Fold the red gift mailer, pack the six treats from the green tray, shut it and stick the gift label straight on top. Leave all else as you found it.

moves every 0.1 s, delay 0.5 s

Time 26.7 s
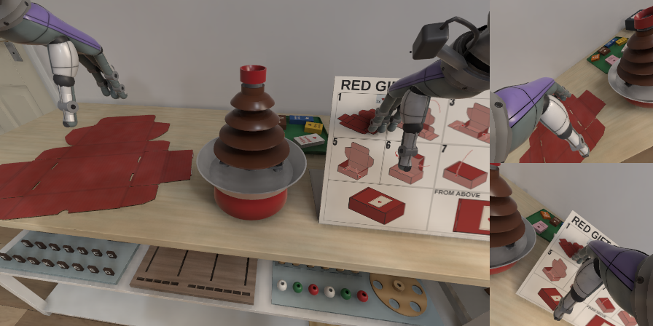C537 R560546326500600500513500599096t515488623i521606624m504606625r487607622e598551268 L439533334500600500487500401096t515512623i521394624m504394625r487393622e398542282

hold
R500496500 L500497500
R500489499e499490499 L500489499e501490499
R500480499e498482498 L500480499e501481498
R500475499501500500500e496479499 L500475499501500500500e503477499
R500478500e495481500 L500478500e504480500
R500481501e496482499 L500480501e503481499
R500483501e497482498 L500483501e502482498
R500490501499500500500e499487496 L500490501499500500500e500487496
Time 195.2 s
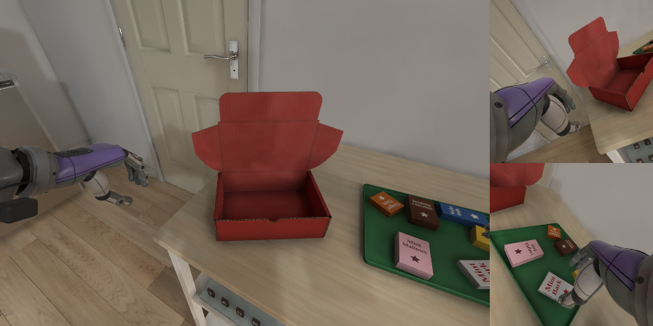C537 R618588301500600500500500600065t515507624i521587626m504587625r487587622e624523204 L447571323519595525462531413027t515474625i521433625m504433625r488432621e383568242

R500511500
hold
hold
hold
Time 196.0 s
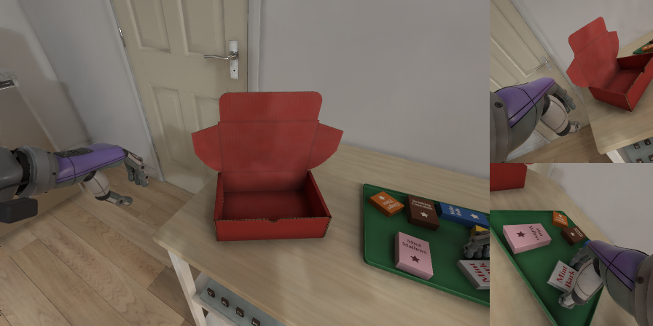C537 R618604301500600500502500600065t515507624i521587626m504587625r487587622e624530207 L447571323519595525462531413027t515474625i521433625m504433625r488432621e383568242

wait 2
Rt500505500i500496500m500495500r500495500
hold
Rt500505500i500496500m500495500r500495500
Rt500505500i500496500m500495500r500495500
Rt500504500i500495500m500495500r500495500
Rt500504500i500495500m500495500r500495500
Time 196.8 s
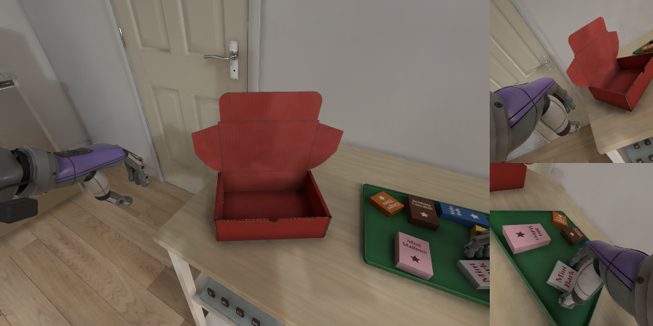C537 R618604301500600500503500600064t515507624i521587626m504587625r487587622e624530207 L447571323519595525462531413027t515474625i521433625m504433625r488432621e383568242

Rt500504500i500495500m500495500r500495500
Rt500499500i500494500m500501500r500498500
Ri500494500r500501500
Rt500504500i500499500m500499500r500499500
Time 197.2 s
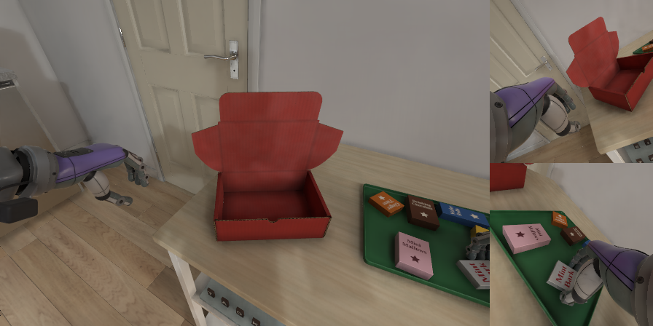C537 R618604301500600500503500600054t515513624i521582626m504581625r487581622e624530207 L447571323519595525462531413027t515474625i521433625m504433625r488432621e383568242

Rt501512499i500497499m500496500
Rt501518497i499494498m500494499r500498500
R500497500t501516498r500498499
R500491500i499491499m500495499r500497499
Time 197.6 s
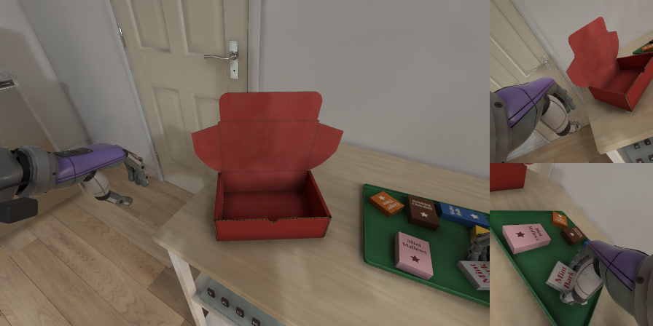C537 R618604301500600500503500600048t515513624i521576626m504578625r487576622e624530207 L447571323519595525462531413027t515474625i521433625m504433625r488432621e383568242

R500478501
R499463501t500515498i500491499r500498500e499490492
R489463503500495500500e499495496
R472478509500488500500
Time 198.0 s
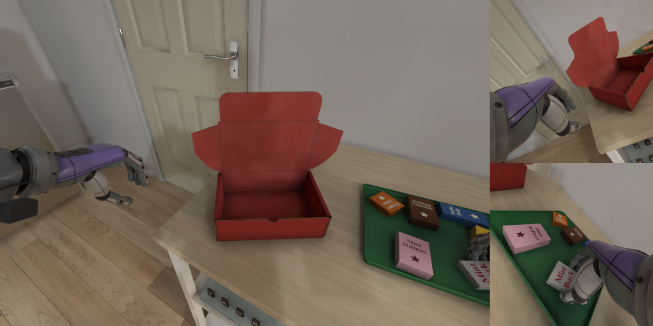C537 R618604301500600500503500600045t516516624i521576625m504577625r487577622e624530207 L447571323519595525462531413027t515474625i521433625m504433625r488432621e383568242

R460494513499483500500 L500501500
R457496515500481500500
R457497514500481500500
R457496514500482500500
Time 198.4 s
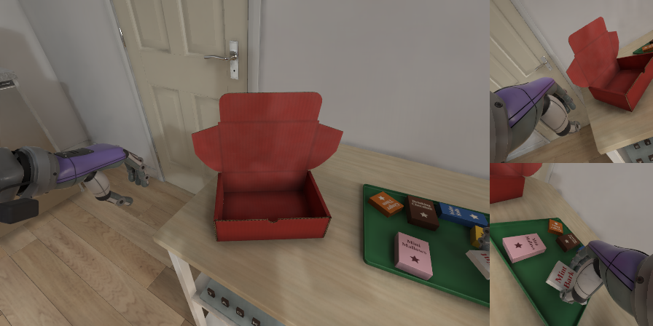C537 R618592301500600500502500600045t516516624i521576626m504576625r487576621e624527205 L447571323519595525462531413027t515474625i521433625m504433625r488432621e383569242

R456496515500481501500
R457497515500482501500 L500500500
R456497515500481500500t499515498
R458496514500482500500e488520536
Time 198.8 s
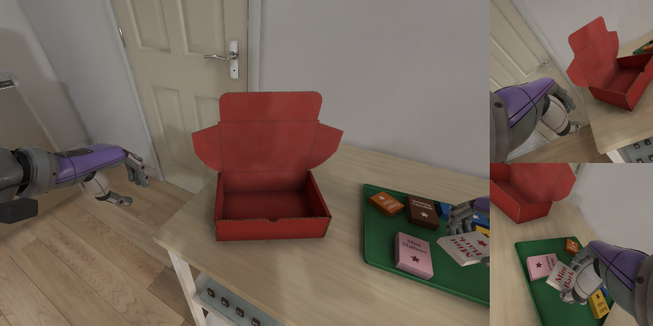C537 R601588306500600500477500597045t516516624i521576626m504576625r487576622e625534210 L447571323518595525462531413027t515474625i521433625m504433625r488432621e383568242

R457496514500482500500
R456496514500481500500
R457497514500481501500
R457497514501482501500
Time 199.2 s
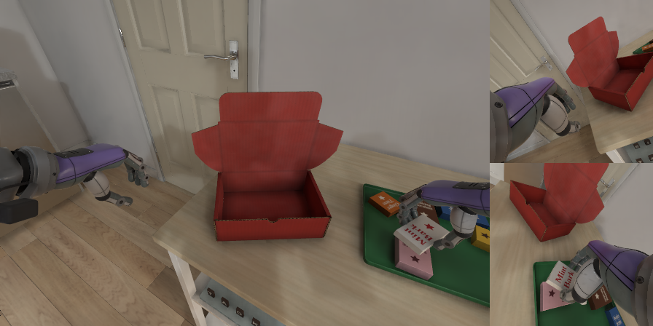C537 R582587313500600500450500587045t516516624i521576626m504576625r487576622e623548223 L447571323518595525462531413027t515474625i521433625m504433625r488432621e383568242

R456496515501482500500
R457496514500482500500
R456496514500481500500
R456496515500481500500
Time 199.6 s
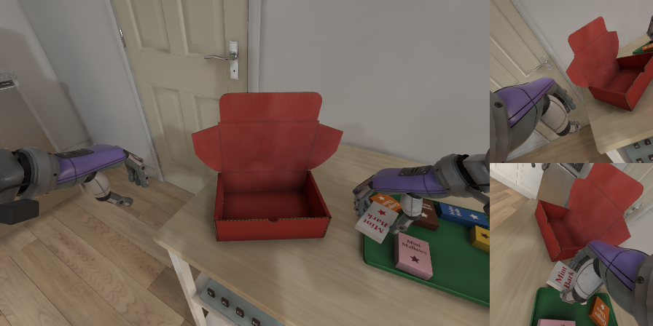C537 R563586319500600499428501569045t515516624i521576625m504576625r487576622e616557239 L447571323518595525462531413027t515474625i521433625m504433625r488432621e383569242

R456496515501481500500
R456496514501481500500
R456496514500482500500
R457497514500482500500
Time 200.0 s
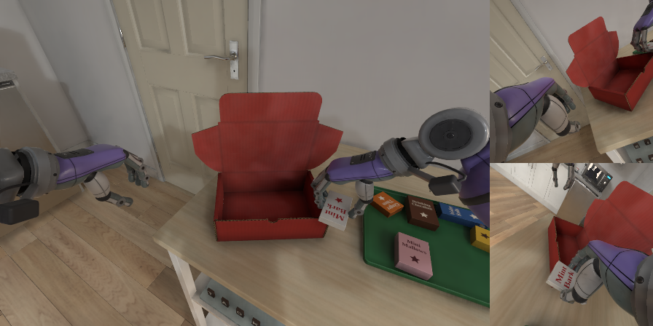C537 R544584325500600500412500547045t515516624i521576625m504576625r487576622e606561256 L447571323518595525462531413027t515474625i521433625m504433625r488432621e383569242

R466497511501486500500e469489522
R483498505501493500500
R498499501
hold
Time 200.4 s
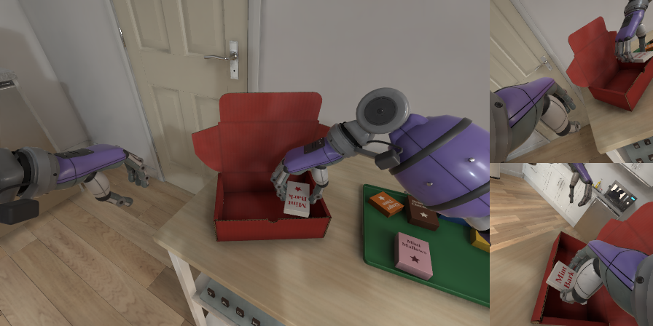C537 R525583331500600500402500520045t515516624i521576625m504576625r487576622e590561271 L447571323518595525462531413027t515474625i521433625m504433625r488432621e383569242

hold
hold
R500522503
R500542505
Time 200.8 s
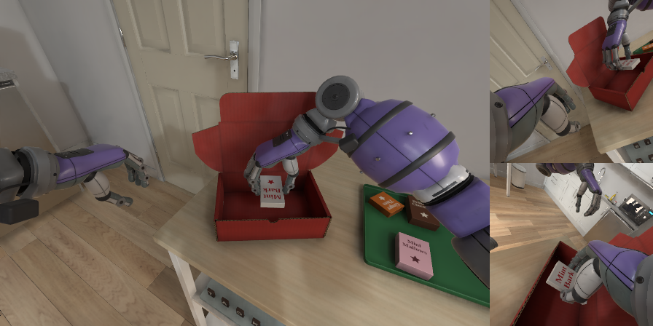C537 R514582335500600500400500503045t515516624i521576625m504576625r487576622e578557281 L447571323518595525462531413027t515474625i521433625m504433625r488432621e383569242

R500546503499500500500
R500536501
R499528500
R499518500
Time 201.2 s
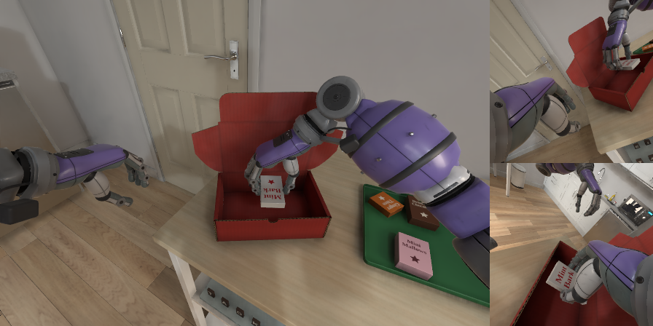C537 R514582335500600501400500504045t515516624i521576625m504576625r487576622e578557280 L447571323519595525462531413027t515474625i521433625m504433625r488432621e383569242

R500509500
hold
hold
hold
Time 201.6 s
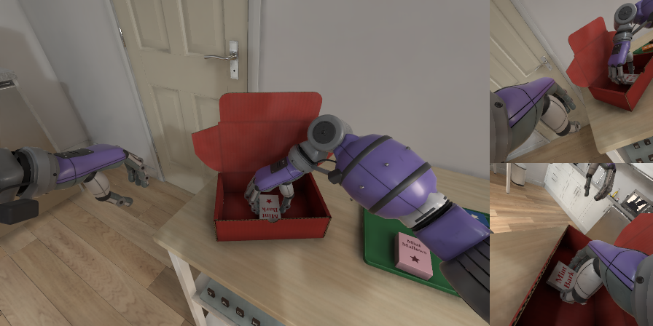C537 R514599336500600500400500504045t515516624i521576625m504576625r487576622e576565278 L447571323519595525462531413027t515474625i521433625m504433625r488432621e383569241

R500501500t499508499i500496499m500497499r500499500
Rt499500500i500499500m500499500r500499500
R500500500t500499500i500501500m500501500r500501500
R500498500t500499500i500502500m500502500r500502500
R500493500t500499500i500503500m500503500r500503500
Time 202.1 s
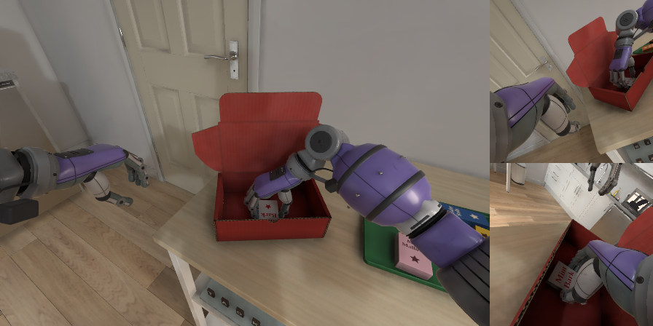C537 R514604336500600500400500504045t515516624i521576625m504576625r487576622e576567277 L447571323519595525462531413027t515474625i521433625m504433625r488432621e383569242

R500486499t500498500i500503500m500503500r500503500
R500473498t500494500i500507500m500507500r500508500
R500460498t500495500e505481507
R500454497
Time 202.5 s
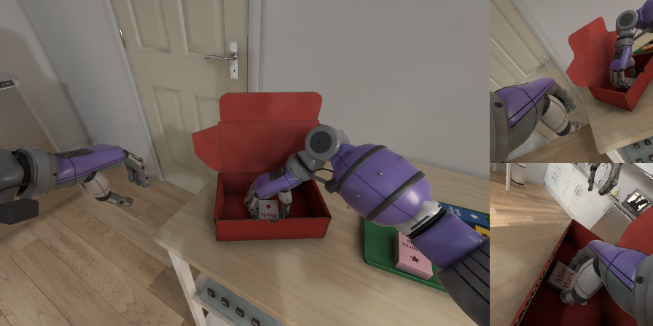C537 R514604336500600500400500504048t515514625i521577625m504577625r487576622e576567277 L447571323519595525462531413027t515474625i521433625m504433625r488432621e383569242

R503457496500501500500t500499500
R515474496500507500500
R528492496500514500500
R535502495499518500500
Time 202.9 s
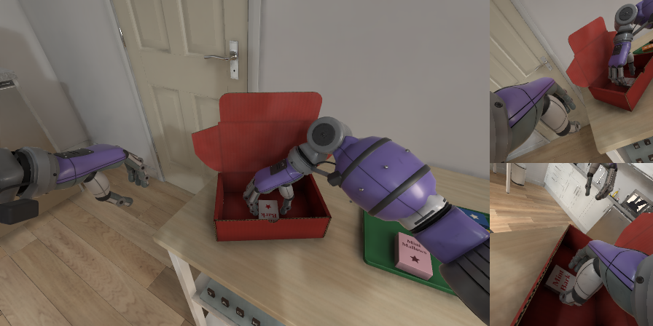C537 R514598336500600500400500504055t515511625i521581625m504581625r487581622e576565278 L447571323519595525462531413027t515474625i521433625m504433625r488432621e383569242

R535502495499519501500
R535502495500519500500
R535503495500518500500
R534503495500518500500e526499476
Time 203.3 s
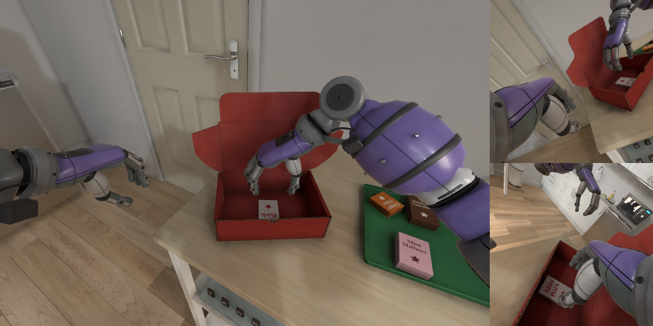C537 R517581334500600501400500508062t515508625i521585625m504585625r487586622e581557279 L447571323519595525462531413027t515474625i521433625m504433625r488432621e383569242

R534502496500518500500
R535502496500518500500
R535502495500518500500
R534502495500518500500
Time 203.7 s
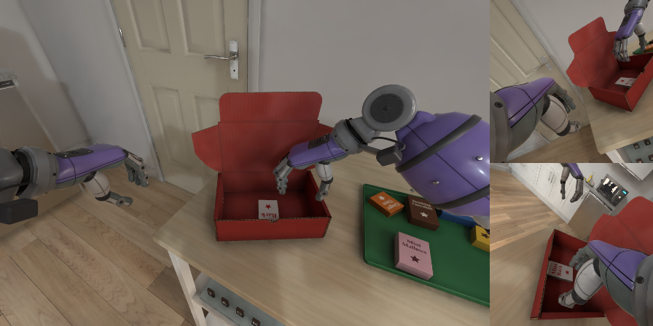C537 R530581333500600500405500532062t515508625i521585625m504585625r487586622e593560270 L447571323519595525462531413027t515474625i521433625m504433625r488432621e383569242

R534502495499518500500
R535502496499518500500
R534502496500518500500
R534502495500518500500
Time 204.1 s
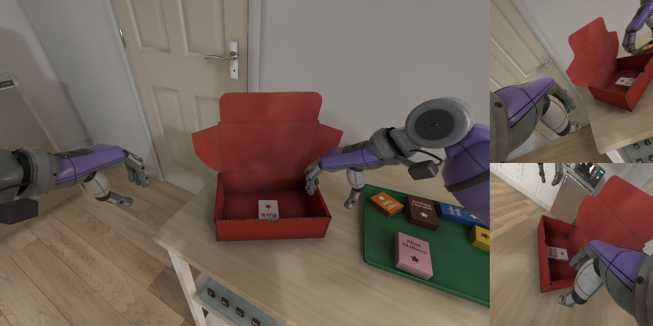C537 R545582331500600500418500557062t515508625i521585625m504585625r487586622e604560259 L447571323519595525462531413027t515474625i521433625m504433625r488432621e383569242

R534502495500518499500
R534502496500518499500
R534502495500519500500
R534502495500518500500e510489481
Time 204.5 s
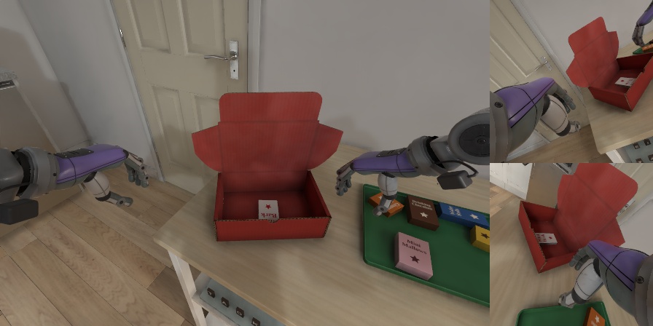C537 R562583328500600500439500579062t515508625i521585625m504585625r487586622e611558249 L447571323519595525462531413027t515474625i521433625m504433625r488432621e383569242

R534502496500518500500
R535502496500519500500
R534502495500518500500
R535502495500518499500
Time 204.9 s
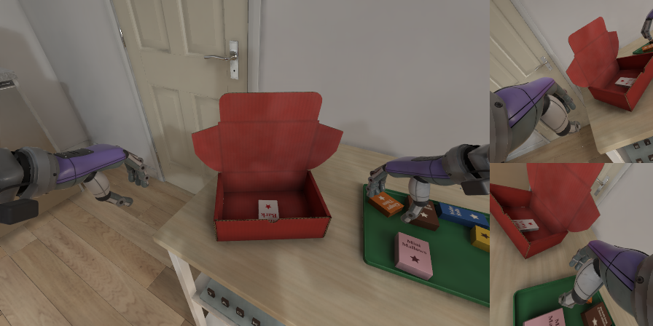C537 R577584326500600500463500593062t515508625i521585625m504585625r487586622e617556239 L447571323519595525462531413027t515474625i521433625m504433625r488432621e383569242

R535502495500518499500
R534502495500518500500
R534502495500518500500
R535502495500519500500
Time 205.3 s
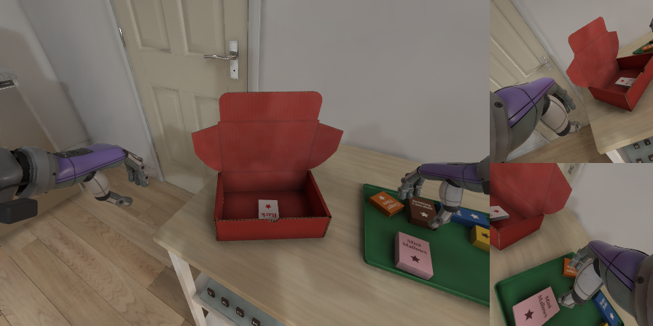C537 R592585324499600500490500600062t515508625i521585625m504585625r487586622e620551231 L447571323519595525462531413027t515474625i521433625m504433625r488432621e383568242

R534502496500519500500
R535502496500518499500
R534502495500518499500
R535502495500519500500
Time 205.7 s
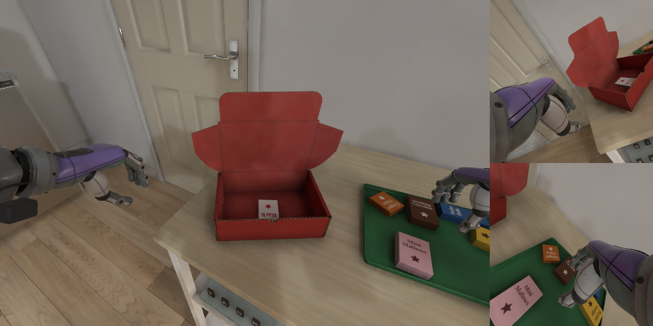C537 R607586322500600500518500598062t515508625i521585625m504585625r487586622e622549226 L447571323519595525462531413027t515474625i521433625m504433625r488432621e383569242

R532502496500517500500
R519502497499510499500
R506500499500503499500
hold
